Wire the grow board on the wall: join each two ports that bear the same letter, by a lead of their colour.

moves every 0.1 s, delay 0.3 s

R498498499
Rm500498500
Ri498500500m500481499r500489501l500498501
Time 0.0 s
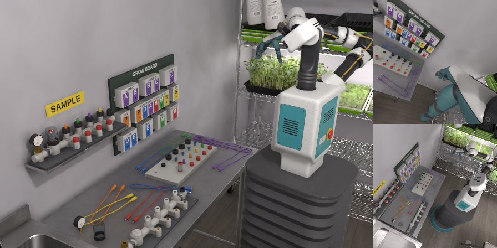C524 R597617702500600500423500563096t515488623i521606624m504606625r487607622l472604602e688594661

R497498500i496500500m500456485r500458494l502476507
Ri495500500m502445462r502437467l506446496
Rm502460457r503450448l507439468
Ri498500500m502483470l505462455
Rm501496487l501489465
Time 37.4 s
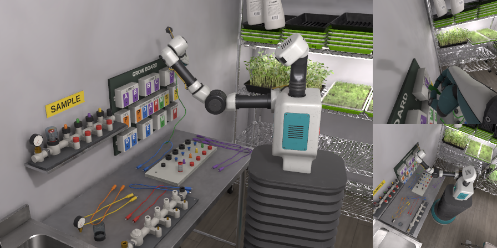C524 R483633733447569549573508568001t519535607i519556608m506545562r490543556l478542550e535660672

B514551501
B514550501
B512542500
B508528500
B504512500
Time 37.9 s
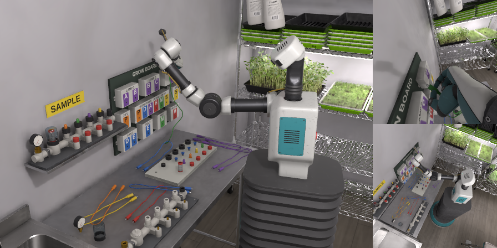C524 R474633717446569549572508569001t519535607i519556608m506545562r490543556l478542550e527660656

hold
hold
Rt500511494
hold
hold
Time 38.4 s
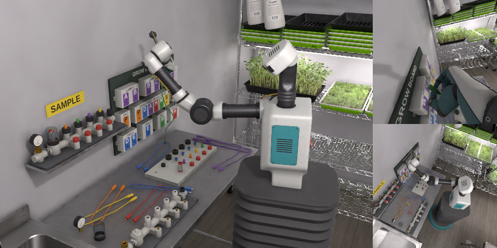C524 R467632706447569549573508568001t519535607i519556608m506545562r490543556l478542550e520660646

hold
hold
hold
hold
hold
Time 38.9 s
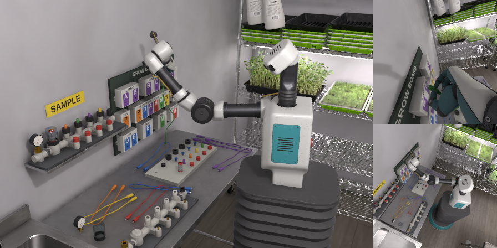C524 R467632706446569549572508568001t519535606i519556608m506545562r490543556l478542550e520660646

hold
R500492497
R499484496501499501500
R498471495503498501500
R498460493504498501500
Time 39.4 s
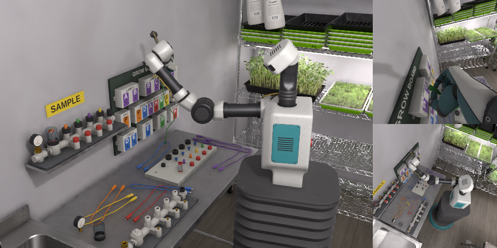C524 R468633707446569549573508568001t518535606i519556608m506545562r490543556l478542550e520660646

R499447490505497502500
R500440488505497502500
R503436487506497502500t501514493i503486490l500500501
R506438487506497502500t501516491i503484488
R507445487506497502500t502519489i504482486
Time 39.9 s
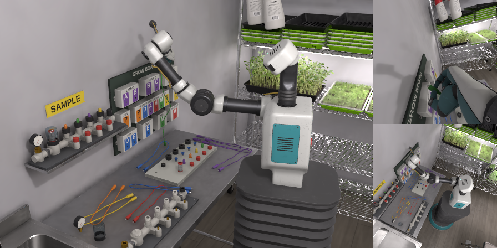C524 R466617705444566550570506571001t518535606i519556608m506545562r490543556l478542550e519648645

R508454489505498502500t502521488i504480485
R507468491503498501500t503523486i505479482
R505480494502499501500t503523485i505478481l501500500
R502490496
R501495498
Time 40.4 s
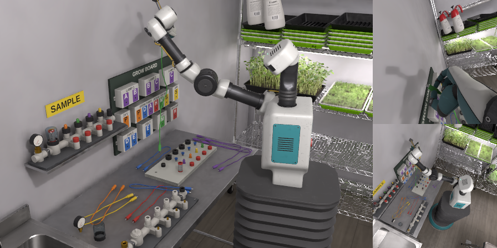C524 R468587699440559554567501574000t518535606i519556608m506545562r490543556l478542551e523625641

hold
hold
hold
hold
R502499498
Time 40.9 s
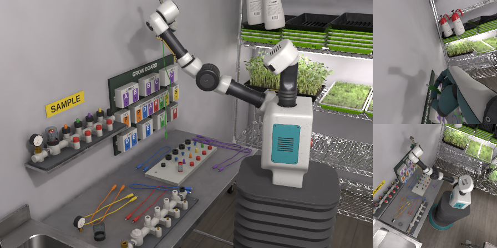C524 R469582698439558554566500575000t518535606i519556608m506545562r490543556l478542551e524621640

hold
hold
hold
hold
hold
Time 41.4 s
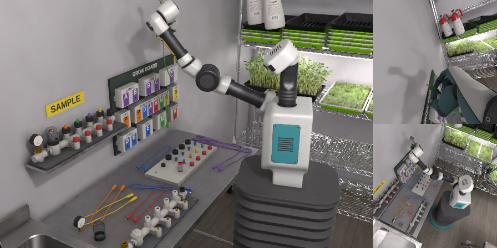C524 R469583698439558554566500575000t518535606i519556608m506545562r490543556l478542551e524622640

hold
hold
hold
hold
hold
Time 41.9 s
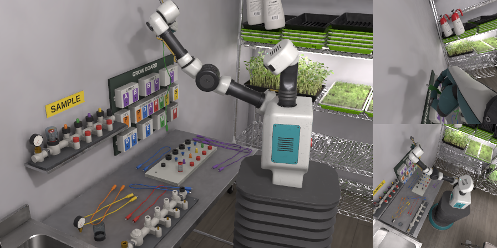C524 R469583698439557554566500575000t518535606i519556608m506545562r490543556l478542551e524621640

hold
hold
hold
hold
hold
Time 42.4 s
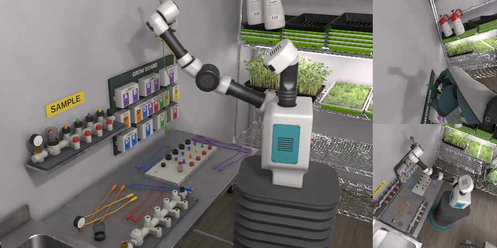C524 R469583698439557554566500575000t518535606i519556608m506545562r490543556l478542551e524621640

hold
hold
hold
hold
hold
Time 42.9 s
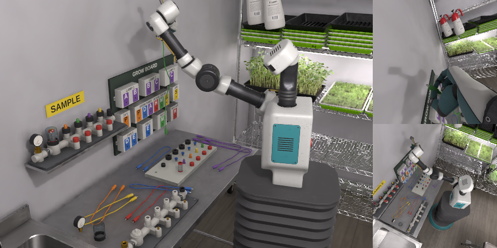C524 R469583698439557554566500575000t518535606i519556608m506545562r490543556l478542551e524621640

B499502503
B494509514
B485519531
R502496491 B477528548
B472534558
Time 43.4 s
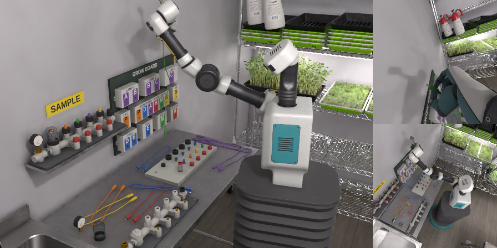C524 R469583698438558554566500575000t518535606i519556608m506545562r490543556l478542551e524621640

B471536560
B474533554
B480525543
B488515526
hold
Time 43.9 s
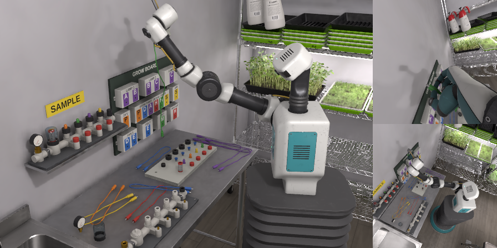C524 R461582656430557543552500585000t518535606i519556608m506545562r490543556l478542551e524621610

Rt502522486i506477480
hold
hold
hold
hold
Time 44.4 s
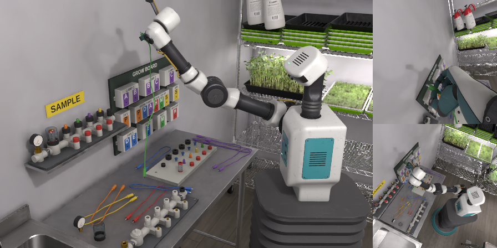C524 R459582639427557537545500589000t518535606i519556608m506545562r490543556l478542551e526621597

hold
hold
hold
hold
hold
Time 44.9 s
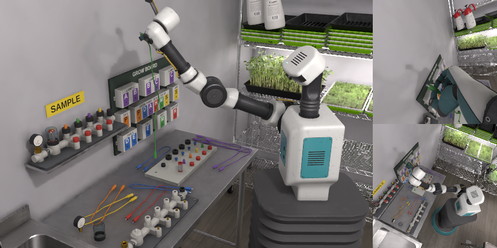C524 R459582638427557537545500589000t518535606i519556608m506545562r490543556l478542551e526621596

R501497498501500501500
R499497500501501502500
R495498502502502504500
R491499505503502506500
R487500507505502508500
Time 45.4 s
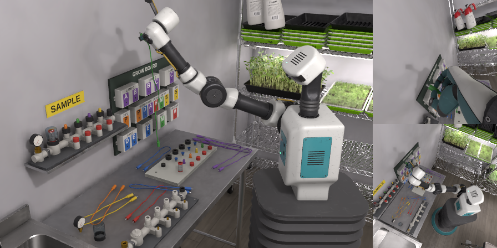C524 R458582638427557537545500589000t518535606i519556608m506545562r490543556l478542551e526622596

R484499509506503510500
R479500509507503512500
R475503509508502514500
R471514508509500515500
R470527506509499515500
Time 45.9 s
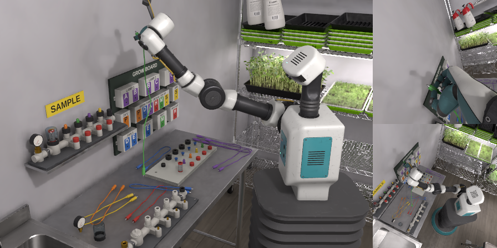C524 R452582642422546544549500587000t518535606i519556608m506545562r490543556l478542551e525624598

R477542504506499511500
R487552504503499506500
R497557513499500502500
R503557523496502500500
R507554531494503498500
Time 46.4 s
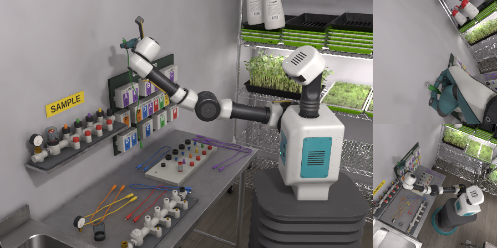C524 R437592647415520549550500587000t518535606i519556608m506545562r490543556l478542551e521640600

R509554535494503497500
R511551536493503497500
R513551537493504497500
R516548538493504497500
R519548538494504497500
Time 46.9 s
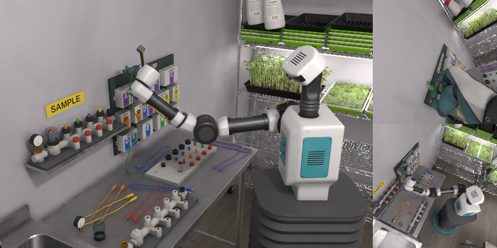C524 R438623660416524549552505585000t518535606i519556608m506545562r490543556l478542551e521666607

R522546538494503497500
R524546539494503497500
R527543539494503497500
R529542538495503496500
R532540538495503496500
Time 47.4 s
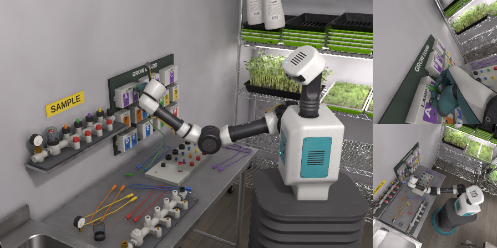C524 R446650680421534551557512581000t518535606i519556608m506545562r490543556l478542551e527683620

R536539538495502495500t502522487i506477479
R539535537495501495500
R542534536496500494500
R544531535496499492500
R547530533496498489500
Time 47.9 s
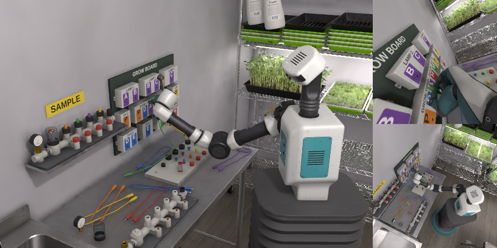C524 R462673701426544551562516577000t518535606i519556608m506545562r490543556l478542551e541698638

R549529528496495485500
R548531524495492481500t501520488i505478480
R536533522494492478500t502521488i506478480
R520535521494493479500t502522487i506477478
R498535516494495484500
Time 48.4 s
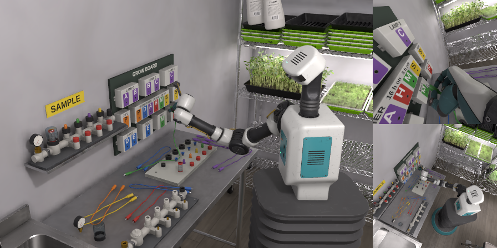C524 R485692720433559544561511578000t518535606i519556608m506545562r490543556l478542551e568703662

R482532510495498489500t501518491i505480482r500500499
R474527503496498493500t501517491i505480483
R473522499498498494500t501520489i505479480
R477514499499498496500t502522487i506477478
R482508501
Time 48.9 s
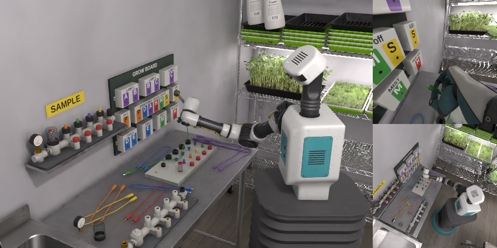C524 R492711729451581531554501584000t517535606i519556608m506545562r490543556l478542551e573701667

R487504503500499500500t502520489i505478480
R491502502t502516493i505481484m500501499l500501499
R494500501t501512495i504485487m500501498r500501499
R497499500t500509497i503487489m500501499
R499498499
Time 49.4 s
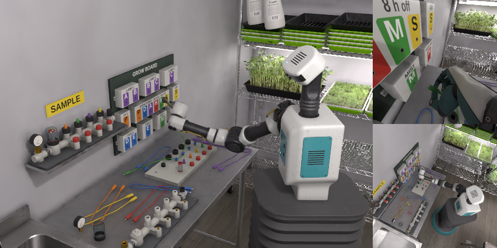C524 R481719730455585527552500586000t517535606i519556608m506545562r490543555l478542551e559700658

Rm500500501l500499501
hold
R501498499t501510496m500499501r500499501
hold
R499499500
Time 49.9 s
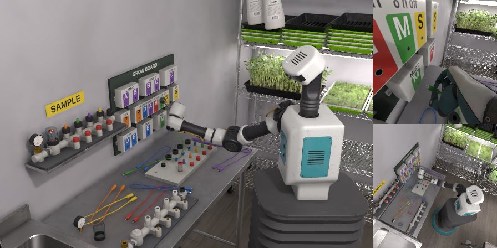C524 R479720731455585527551500586002t516534607i519556608m506546561r490544555l478542550e556699657

R498500502501501501500
R496502504
R495503505501501501500
R494502505501502501500
R494501505
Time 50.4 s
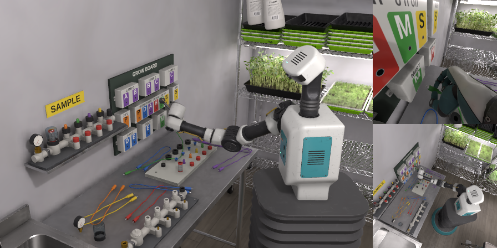C524 R478721732455585528552500585001t516534607i519556608m506545562r490543556l477542551e555699656

R494500504501501501500
R495498502
R497497500
R499495499
R500495499t502512495i503485488l501500500
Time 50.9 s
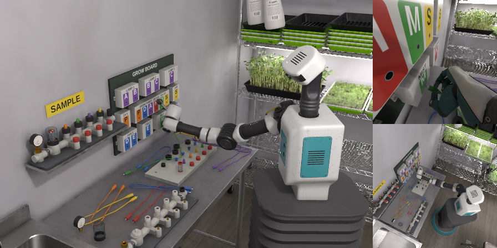C524 R475723735454584530554500584001t516534607i519556608m506545562r490543556l477542551e550695654

R500495499t503515493i504483486
R500495499t503518491i504481484
R501496498t503517492
R501495498
R501494498t504519490i505480482
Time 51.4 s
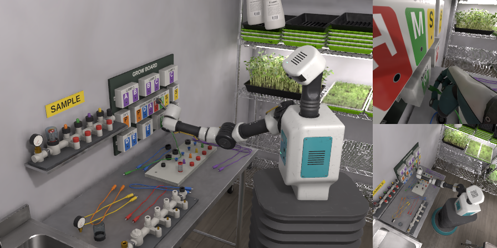C524 R474722735454584530554500584001t516534606i519556608m506545562r490543556l478542551e549694654

R500494499t504522488i505478480
R500493499t504523487i506477479
R500493499
R501493500
R500492500
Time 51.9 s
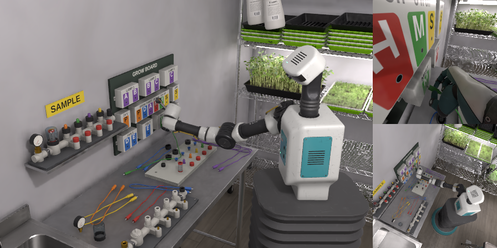C524 R474721735454584530554500584001t517535606i519556608m506545562r490543556l478542551e548694654

R500491500
R500491500
R500491500
R499492501
hold
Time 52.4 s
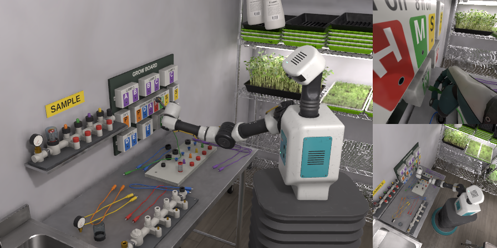C524 R474720735455584529554500584000t516535606i519556608m506545562r490543556l478542551e548693654

R499494500
R499494500
hold
hold
hold
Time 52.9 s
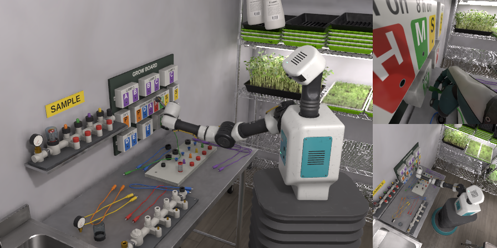C524 R474720735455584529554500584000t515535606i519556608m506545562r490543556l478542551e548693654

hold
R499492500
R499491500
hold
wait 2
R498492501
